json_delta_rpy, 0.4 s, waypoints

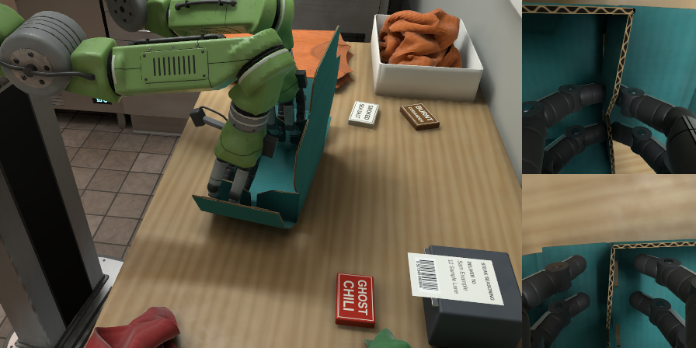R 472 -110 49, -21 0 -98, 3 100 0, 38, tips 19 -26 146, 18 28 147, -18 26 147, -18 -26 147. L 519 114 43, 15 14 -98, 1 99 14, 0, tips 18 4 146, 18 -9 141, -18 -7 139, -18 7 140. Base. Camera 709 -727 613, -22 75 -63, 96 28 0

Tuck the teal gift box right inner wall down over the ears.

{"right": {"position": {"x": 0.1, "y": -0.4, "z": 3.1}, "thumb": {"thumb_x": 0.0, "thumb_y": -0.8, "thumb_z": 0.0}, "index": {"index_x": 0.0, "index_y": -0.4, "index_z": -0.1}, "middle": {"middle_x": 0.0, "middle_y": 1.4, "middle_z": 0.2}, "ring": {"ring_x": 0.0, "ring_y": -1.4, "ring_z": 0.2}}, "left": {"position": {"x": 0.4, "y": -0.4, "z": -1.8}, "rotation": {"roll": -0.1, "pitch": 0.1, "yaw": 0.0}, "thumb": {"thumb_x": -0.3, "thumb_y": -15.0, "thumb_z": -8.0}, "index": {"index_x": 0.0, "index_y": 12.4, "index_z": -5.5}, "middle": {"middle_x": 0.0, "middle_y": 11.1, "middle_z": -5.4}, "ring": {"ring_x": 0.0, "ring_y": -12.6, "ring_z": -6.5}}, "base": {"forward": 0.1, "left": 0.1, "turn_left": 0.0}}
